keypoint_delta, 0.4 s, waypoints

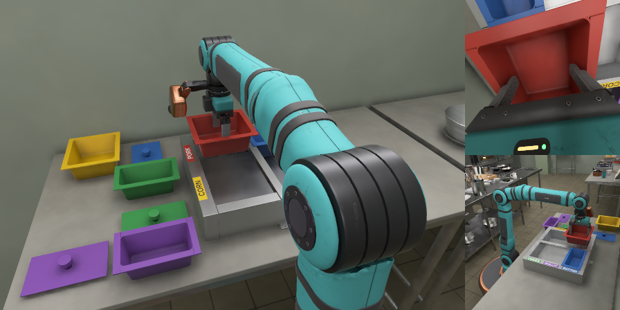R -40 447 766, 0 100 0, 28 0 -96, 102. Camera 585, -1 57 82, 100 1 0

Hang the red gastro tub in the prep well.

R500530499497499507504499493
